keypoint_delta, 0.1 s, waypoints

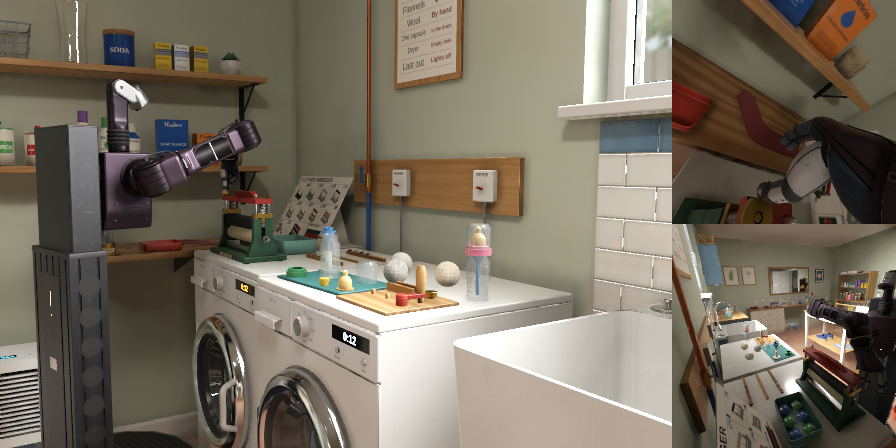R -400 87 2261, 0 100 0, -18 0 98, 57, tips 17 8 105, 20 77 106, 5 78 105, -8 33 55, -18 33 50. Base. Camera 1157, 0 9 100, 100 0 0

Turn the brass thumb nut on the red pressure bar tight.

R511502493501499495499499504t492495499i500500500m500500500r500500500l499500499 B500500500
